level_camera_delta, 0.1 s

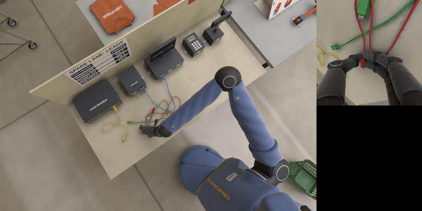R -85 1327 37, -41 91 4, 84 39 -38, 3, tips 0 -30 181, 15 -6 166, -15 -3 169. Base. Camera 1339, 1 99 17, 100 -1 0

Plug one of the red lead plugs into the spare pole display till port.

R494505499501509500497t500515496i500498497m500498498 B500500500
